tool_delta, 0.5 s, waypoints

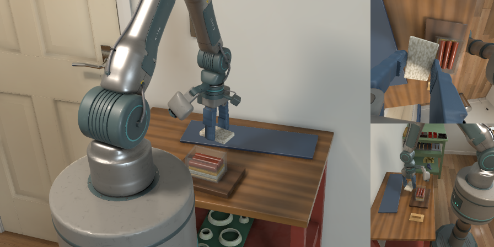R 9 1040 1547, -8 99 -10, -61 -13 -78, 55. Camera 1165, -4 54 84, 100 7 0

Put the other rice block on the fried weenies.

R520574516500503479499
